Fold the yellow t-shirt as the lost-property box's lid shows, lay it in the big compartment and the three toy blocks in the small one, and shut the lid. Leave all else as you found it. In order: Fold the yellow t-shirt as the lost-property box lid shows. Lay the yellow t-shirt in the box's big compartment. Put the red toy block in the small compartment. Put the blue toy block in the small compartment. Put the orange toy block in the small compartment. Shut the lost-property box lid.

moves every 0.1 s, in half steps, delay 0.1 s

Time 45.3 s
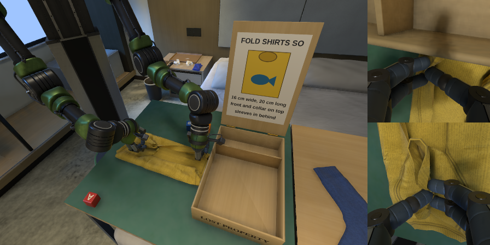C542 R449640377517594531465535413000t500496641i512507645m488507645e368578399 L510643365510596525464527411000t500504641i512493645m488493644e459577437

R493512490 L499504506
R495512491505500502500 L498504505501500498500
R495512491 L498504505
R496510494504498502500 L498504504
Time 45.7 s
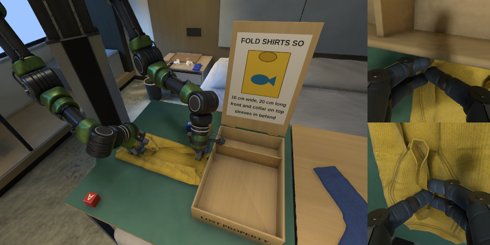C542 R448642375515593533465536413000t500496641i512507645m488507645e370576397 L510644366510596525464527411000t500504641i512493645m488493644e459578437

R495508496 L498502504
hold
hold
hold
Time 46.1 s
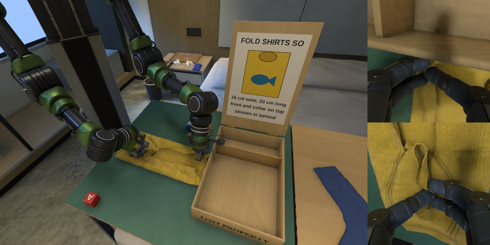C542 R448644374514593534466537414000t500496641i512507645m488507645e372574394 L510645366511596525464527411000t500504641i512493645m488493644e459578437

hold
R496496500 L496496498
R495494498t500511495i500488495m500489495 L497494497t500489495i500511495m500511496
R493494495497500501500t500506497i500492496m500492497 L495492496499500502500t500494497i500507497m500507497
R492492492t500496502i500501500m500501500 L493492495t500504501i500498500m500498500
R492492492495500502500t500488504i500507501m500507502 L493492495497500501500t500511504i500492502m500492502
